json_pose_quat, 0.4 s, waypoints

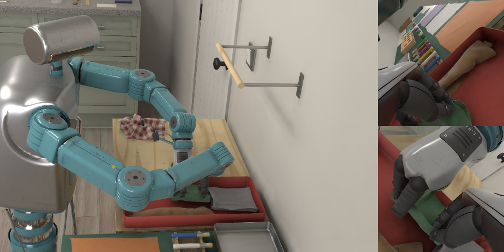R 564 -200 54, 0 0 -100, 0 100 0, 0, tips 14 37 125, 20 52 125, 4 50 125. L 483 -200 55, 0 0 -100, 1 100 0, 0, tips 14 -36 125, 24 -47 125, 4 -51 126. Base. Camera 238 -1571 1019, 17 87 -46, 99 -15 8
{"right": {"position": [0.564, -0.200, 0.054], "rotation": [0.001, 0.002, 1.000, -0.001], "gripper": 0.000, "thumb": [0.014, 0.037, 0.125], "index": [0.020, 0.052, 0.125], "middle": [0.004, 0.050, 0.125]}, "left": {"position": [0.483, -0.200, 0.055], "rotation": [0.001, -0.007, -1.000, 0.002], "gripper": 0.000, "thumb": [0.014, -0.036, 0.125], "index": [0.024, -0.047, 0.125], "middle": [0.004, -0.051, 0.126]}, "base": [0.000, 0.000, 0.000]}

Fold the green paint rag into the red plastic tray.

{"right": {"position": [0.564, -0.214, 0.039], "rotation": [0.002, 0.002, 1.000, -0.002], "thumb": [0.018, 0.058, 0.116], "index": [0.020, 0.039, 0.119], "middle": [0.005, 0.043, 0.122]}, "left": {"position": [0.482, -0.213, 0.039], "rotation": [0.000, -0.007, -1.000, 0.002], "thumb": [0.018, -0.060, 0.116], "index": [0.019, -0.035, 0.119], "middle": [0.005, -0.043, 0.121]}}
